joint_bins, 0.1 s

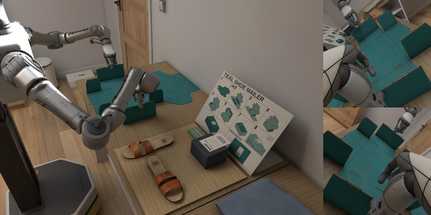R joints 33 57 -26 112 100 -76 -45, 551 -235 96, 0 11 -99, 0 99 11, 21, tips 16 27 120, 17 82 124, 6 47 80, -11 43 72. L joints 33 56 -25 112 99 -77 -45, 551 231 97, 0 -11 -99, 0 99 -11, 20, tips 16 -28 120, 16 -82 124, 6 -47 81, -11 -43 72. Torso joints 702. Base. Camera 163 -1292 857, 37 73 -57, 89 -45 0

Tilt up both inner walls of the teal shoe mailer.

128 126 127 129 126 130 129 43 128 128 128 128 128 128 128 128 128 128 128 128 128 126 127 129 126 130 130 47 128 129 129 128 128 128 128 128 128 128 128 128 128 128 128 128
